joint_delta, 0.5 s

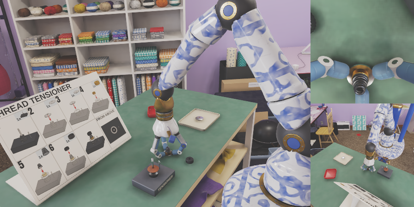R joints 20 28 10 116 -9 37 -11, 458 -83 2, -2 -1 -100, 99 13 -2, 32, tips 0 -26 132, 20 11 132, -20 11 133. Torso joints 504. Base. Camera 125 623 565, 42 -81 -42, -90 -43 -7

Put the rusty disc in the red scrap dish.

R515437518480525585471512t500496500i506504501m494504500
